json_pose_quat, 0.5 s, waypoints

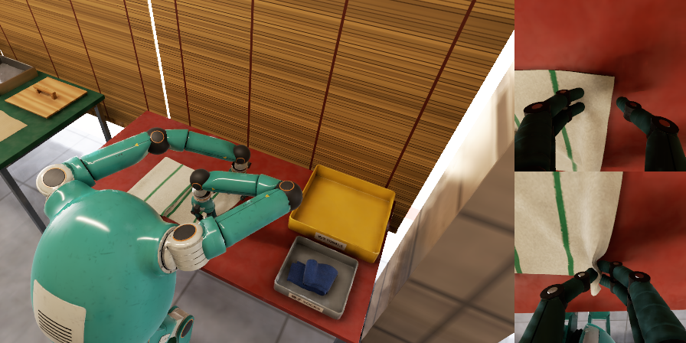R 319 -114 58, 0 1 -100, 1 -100 -1, 0, tips 0 -11 145, 12 3 146, -12 4 147. L 513 -146 39, 1 9 -100, -15 -98 -9, 45, tips 0 32 145, 12 -31 147, -12 -30 147. Base. Camera -316 -588 1135, 64 27 -72, 43 -90 4
{"right": {"position": [0.319, -0.114, 0.058], "rotation": [0.003, -1.000, -0.004, 0.002], "gripper": 0.000, "thumb": [0.000, -0.011, 0.145], "index": [0.012, 0.003, 0.146], "middle": [-0.012, 0.004, 0.147]}, "left": {"position": [0.513, -0.146, 0.039], "rotation": [0.044, -0.996, 0.078, -0.002], "gripper": 0.045, "thumb": [0.000, 0.032, 0.145], "index": [0.012, -0.031, 0.147], "middle": [-0.012, -0.030, 0.147]}, "base": [0.000, 0.000, 0.000]}

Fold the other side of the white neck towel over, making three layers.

{"right": {"position": [0.318, -0.115, 0.059], "thumb": [0.000, 0.011, 0.134], "index": [0.012, -0.014, 0.138], "middle": [-0.012, -0.014, 0.137]}, "left": {"position": [0.510, -0.149, 0.013], "rotation": [0.050, -0.995, 0.090, -0.001], "gripper": 0.031, "thumb": [0.000, 0.024, 0.146], "index": [0.012, -0.022, 0.147], "middle": [-0.012, -0.023, 0.147]}}
